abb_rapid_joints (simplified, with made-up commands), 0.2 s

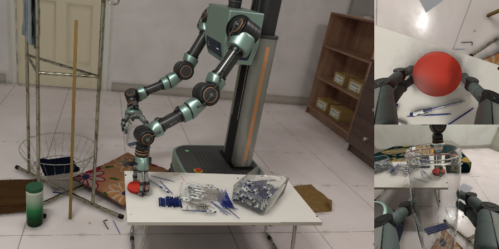R joints 20 -8 46 60 -74 -20, 482 50 133, 0 90 -44, 100 0 0, 74, tips 0 -47 145, 12 44 146, -12 44 146. L joints 27 15 34 15 -63 87, 499 388 16, 0 0 -100, 18 -98 0, 88, tips 0 55 145, 12 -50 146, -12 -50 146. Torso joints 443. Camera 763 1795 862, -28 -89 -35, -96 25 13
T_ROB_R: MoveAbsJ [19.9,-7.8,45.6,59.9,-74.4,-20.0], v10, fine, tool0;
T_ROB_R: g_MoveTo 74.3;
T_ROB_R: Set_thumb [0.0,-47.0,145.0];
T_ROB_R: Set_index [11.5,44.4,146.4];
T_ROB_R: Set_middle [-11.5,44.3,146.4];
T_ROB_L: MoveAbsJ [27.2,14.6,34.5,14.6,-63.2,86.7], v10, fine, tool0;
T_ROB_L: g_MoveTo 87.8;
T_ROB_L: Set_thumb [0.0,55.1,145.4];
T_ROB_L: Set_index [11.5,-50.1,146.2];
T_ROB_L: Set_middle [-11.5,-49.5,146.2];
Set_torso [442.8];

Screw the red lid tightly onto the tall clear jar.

T_ROB_R: g_MoveTo 59.3;
T_ROB_R: Set_thumb [0.0,-11.9,137.5];
T_ROB_R: Set_index [11.5,14.4,140.4];
T_ROB_R: Set_middle [-11.5,14.2,140.5];
T_ROB_L: MoveAbsJ [27.3,14.6,34.3,14.7,-63.2,86.7], v10, fine, tool0;
T_ROB_L: g_MoveTo 72.3;
T_ROB_L: Set_thumb [0.0,44.8,145.9];
T_ROB_L: Set_index [11.5,-42.1,146.8];
T_ROB_L: Set_middle [-11.5,-43.0,146.8];
